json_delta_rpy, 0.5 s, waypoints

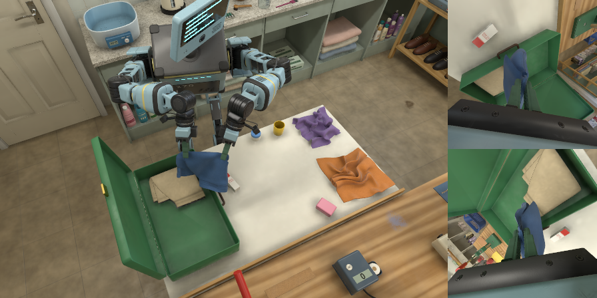R 648 -53 276, 47 -9 -88, -86 18 -48, 9. L 678 90 277, 41 -36 -84, 84 -21 50, 8. Base. Camera 1335 38 1240, -58 5 -81, 12 99 -3

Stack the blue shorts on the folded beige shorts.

{"right": {"position": {"x": 121.2, "y": -85.0, "z": -29.5}, "rotation": {"roll": -0.4, "pitch": -3.6, "yaw": 25.6}, "grip": 0.05}, "left": {"position": {"x": 58.9, "y": -88.1, "z": -29.4}, "rotation": {"roll": 1.8, "pitch": -5.0, "yaw": 21.2}, "grip": 0.05}, "base": {"forward": 0.1, "left": 0.3, "turn_left": 0.0}}
